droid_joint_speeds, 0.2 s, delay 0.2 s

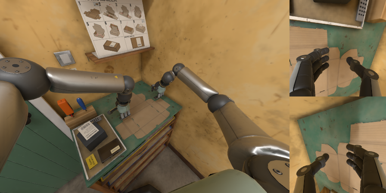R joints 65 40 -49 72 -75 -26 -99, 730 -284 943, 45 18 -88, -80 -36 -48, 46, tips 0 -32 145, 23 31 147, 0 31 147, -23 31 147. L joints 109 -1 -119 87 -72 0 21, 597 13 945, 33 18 -92, 84 38 38, 45, tips 0 32 145, 23 -31 147, 0 -31 147, -23 -31 147. Torso joints 733. Base. Head -16 41. Camera 138 -25 1467, 72 -21 -66, -28 -96 0

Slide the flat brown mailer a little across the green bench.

[0.12, -0.24, -0.12, -0.46, 0.17, -0.01, -0.25, 0.64, 0.000, 0.000, 0.000, 0.000, 0.000, 0.000, 0.000, 0.000, 0.000, 0.000, 0.000, 0.000, -0.09, 0.03, -0.11, -0.26, 0.12, 0.00, -0.25, 0.64, 0.000, 0.000, 0.000, 0.000, 0.000, 0.000, 0.000, 0.000, 0.000, 0.000, 0.000, 0.000, 0.000, 0.000, 0.000, 0.00, 0.00, 0.00]
